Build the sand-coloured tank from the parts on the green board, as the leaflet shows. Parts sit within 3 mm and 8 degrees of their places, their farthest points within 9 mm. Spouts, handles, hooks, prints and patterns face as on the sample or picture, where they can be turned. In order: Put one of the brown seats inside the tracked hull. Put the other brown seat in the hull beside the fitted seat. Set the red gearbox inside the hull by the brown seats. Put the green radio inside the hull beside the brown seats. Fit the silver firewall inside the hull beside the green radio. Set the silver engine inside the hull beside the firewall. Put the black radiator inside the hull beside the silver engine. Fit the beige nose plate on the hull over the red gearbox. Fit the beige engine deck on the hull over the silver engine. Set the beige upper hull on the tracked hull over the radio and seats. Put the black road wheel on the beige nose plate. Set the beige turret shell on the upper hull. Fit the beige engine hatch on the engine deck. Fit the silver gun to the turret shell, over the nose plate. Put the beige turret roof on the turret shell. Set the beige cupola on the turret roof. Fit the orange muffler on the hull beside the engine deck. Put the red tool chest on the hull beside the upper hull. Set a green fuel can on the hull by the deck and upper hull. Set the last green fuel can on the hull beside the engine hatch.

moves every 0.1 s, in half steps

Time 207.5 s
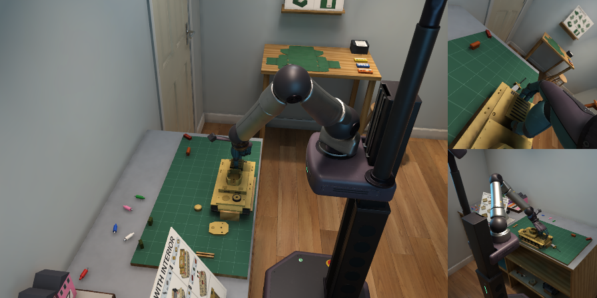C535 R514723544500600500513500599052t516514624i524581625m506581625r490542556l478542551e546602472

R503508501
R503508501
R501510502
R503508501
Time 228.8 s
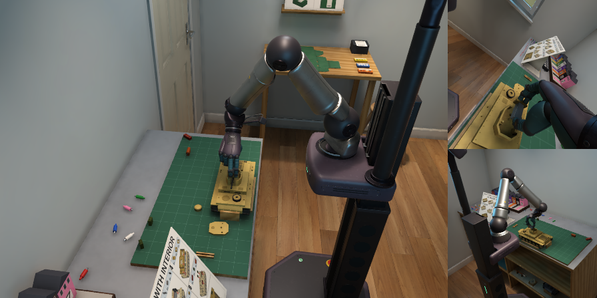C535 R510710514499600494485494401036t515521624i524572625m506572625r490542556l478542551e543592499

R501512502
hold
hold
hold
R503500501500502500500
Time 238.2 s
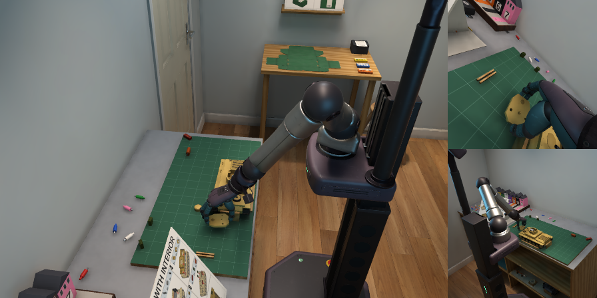C535 R497732475500600501400500494064t515508625i524587626m507587625r490542556l478541552e562606454

R507426519500456500500
R508434521498452501500
R509440524498452501500
R511446528500452500500
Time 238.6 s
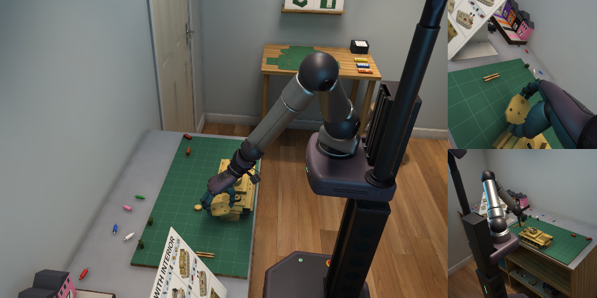C535 R498719478499600500406499465064t515508625i524587626m507587625r490542556l478542551e561593469

R511450532500452500500e495456582
R513456536500452500500e494466571
R514464540499450498500e492476562
R516470543499450498500e489484552
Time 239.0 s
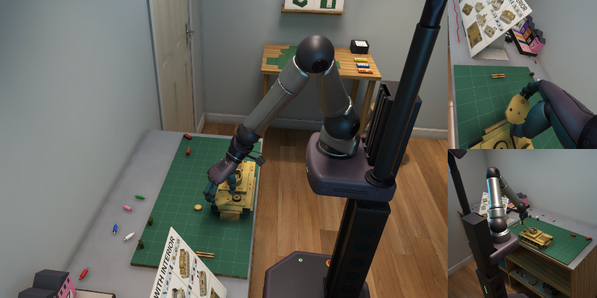C535 R499713483499600500417500444064t515508625i524587626m507587625r490542556l478542551e560586481

R519474549499452498500e485490543
R520480552500452500500
R520484557500452500500
R521490559500454500500
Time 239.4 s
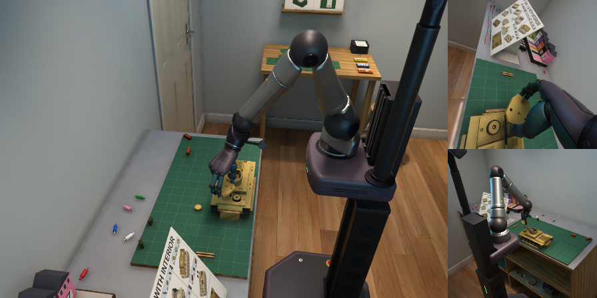C535 R502709492499600500439500421064t515508625i524587626m507587625r490542556l478542551e557585488

R525494570499456498500
R531496587499456498500
R533500597499456498500
R533500597500454500500
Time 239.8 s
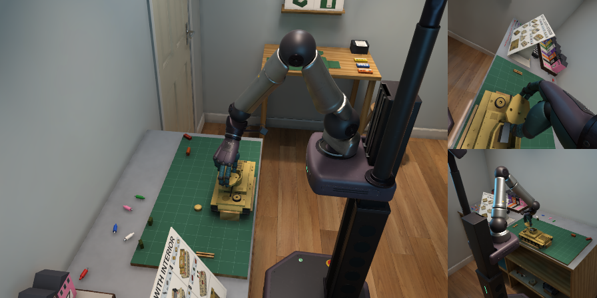C535 R506709504500600500458500409064t515508625i524587626m507587625r490542556l478542551e551587494

R530502586500456500500
R525502572500458500500
R520506550500468500500
R513516532500480500500
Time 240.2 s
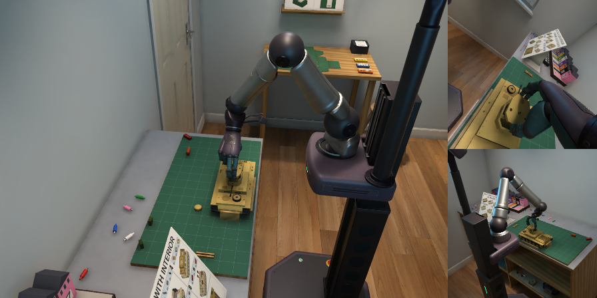C535 R510710517499600500482500402064t515508625i524587626m507587625r490542556l478542551e545590500

R507518514500490500500
hold
hold
hold
hold
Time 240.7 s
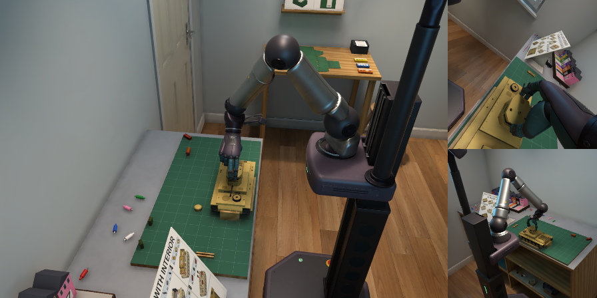C535 R510712518499600500485500401064t515508625i524587626m507587625r490542556l478542551e542592501

R502500504
R503504505502498504500t499509499r500501500
R503506507
R504508505502498504500
R504510503
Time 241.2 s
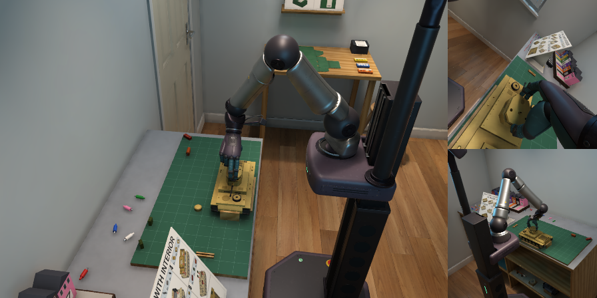C535 R510713519498600501486501401064t514508624i524587626m507587625r490543556l478542551e542592501

R503510501
R503512501
R503510501
R503510501
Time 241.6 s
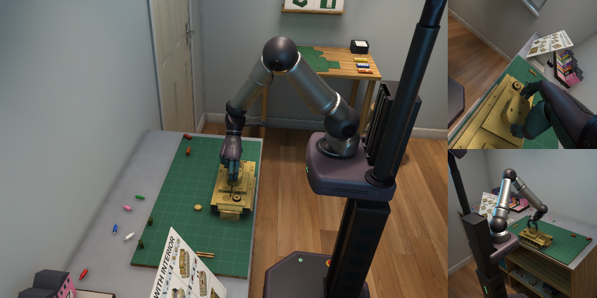C535 R511715519498600501486501401064t514508624i524587626m507587625r490543556l478542551e541593501

hold
hold
hold
R503498501t501509500
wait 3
Rt501506500i500498500m500497500
Rt500501500i500499500m500499500
Rt500498500i500502500m500502500
Rt500496500i500504500m500504500
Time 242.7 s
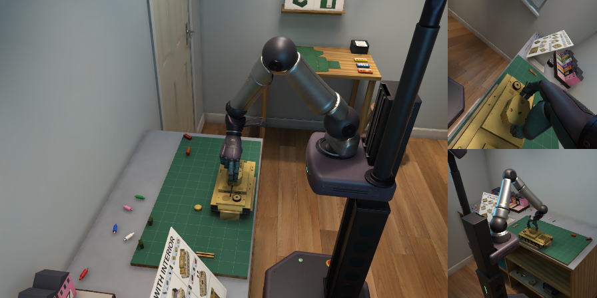C535 R511715519498600501486501401066t514507624i524588626m507588625r490543556l478542551e540594502

R501500502i500504500m500504500
Ri500502500m500502500
Rt500498500r500498503l500500503
Rt501498500l500499503
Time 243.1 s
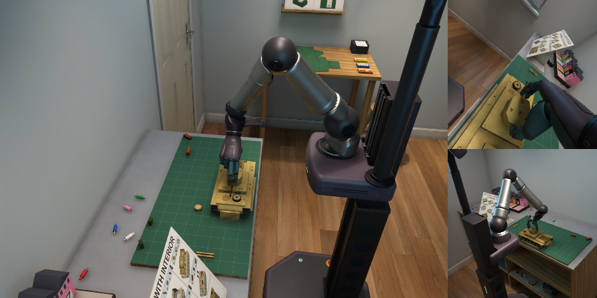C535 R510715519498600501486501401072t514504624i524591626m507591625r490543556l478541551e540594502

R503494501t501499500r500498507l501498506
R501482502r500500504l500499504
R492470497498504501500t500510500i500491500m500491500r500499507l501499505
R472462487498512501500t500513500i500489500m500488500r500499504
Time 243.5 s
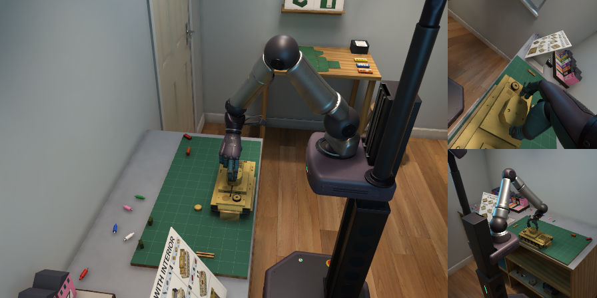C535 R510713519498600501486501401070t515504624i524590626m507590626r490541563l478540557e542592501

R448464474500520500500t500512500i500489500m500488500
R419472461499524498500t500505500i500493500m500493500
R402482452499526498500t500503500i500498500m500498500r500500499
R398492449499526498500t500499500i500497500m500497500r500501500
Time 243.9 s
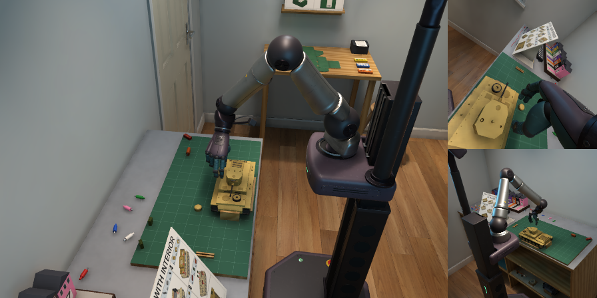C535 R496708512499600501472500404047t515516624i524578626m507578626r490540566l479539559e543592498

R399502451500528500500t500503500i500496500m500496500
R398518449498532501500t500504500r500500501
R404538453498536501500r500499500
R422564462498540501500t500501500
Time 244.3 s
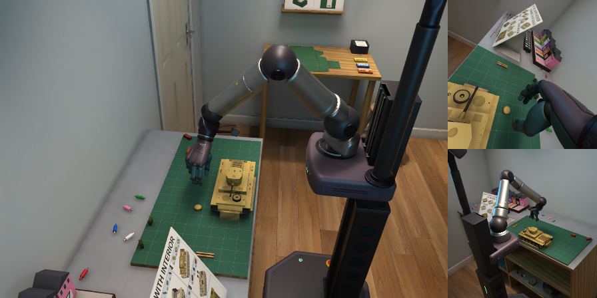C535 R479712504500600501455500411040t515519624i524574626m507574626r490540566l479539559e539597494

R448586474498538501500t500501500
R472602489500534500500
R490602498500524500500r500501500
R499586503500516500500
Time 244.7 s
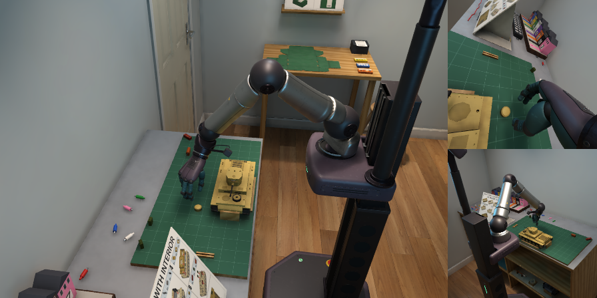C535 R474726501500600500441500420040t515519624i524574626m507574626r490540566l479539559e532606492

R504560503
R504532503
hold
hold
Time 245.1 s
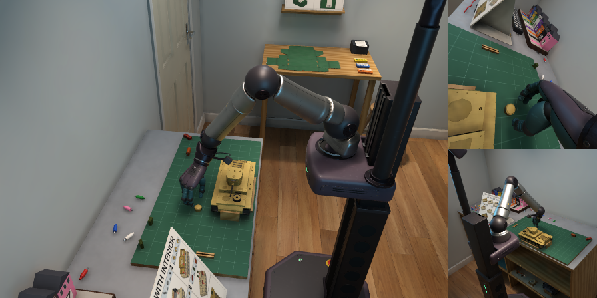C535 R474734501500600500438500422040t515519624i524574626m507574626r490540566l479539559e528611492

hold
R509510496
R515520490e495514489
R519528489
R516530492
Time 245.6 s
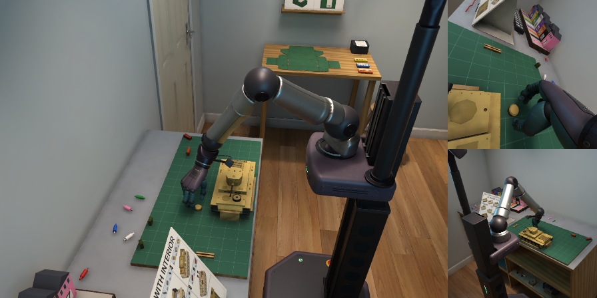C535 R475736500500600500438500422040t515519624i524574626m507574626r490540566l479539559e528613491

R509530496
R504526500499500503500
R503518501
hold
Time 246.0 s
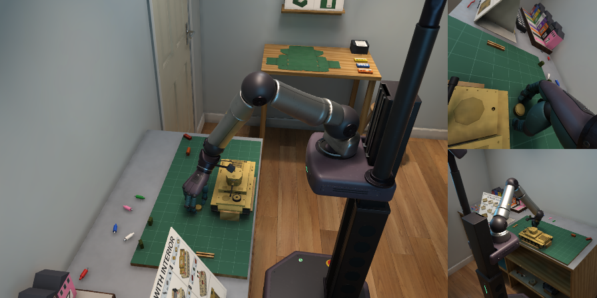C535 R477741499500600500438500422040t515519624i524574626m507574626r490540566l479539559e526616491

hold
Rt500506500i500493500m500494500
Rt500512500i500487500m500487500
hold
